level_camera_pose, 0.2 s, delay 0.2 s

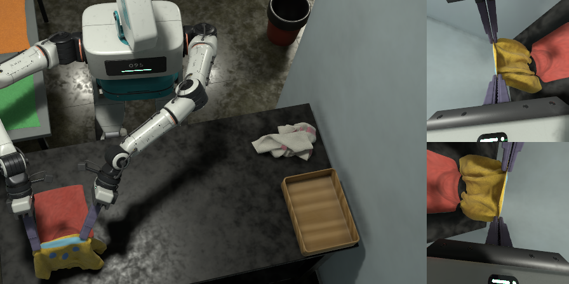R -405 1657 425, 20 67 -72, 19 -74 -64, 3. L -267 1658 462, -38 55 -74, -19 74 64, 2. Base. Camera 1882, 7 90 43, 100 -7 0
R399914356520567428519426436003 L433914365462555426481574564002 B500500500

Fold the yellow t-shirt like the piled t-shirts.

R396918365521567429519426436000 L431918374463555426481574565000
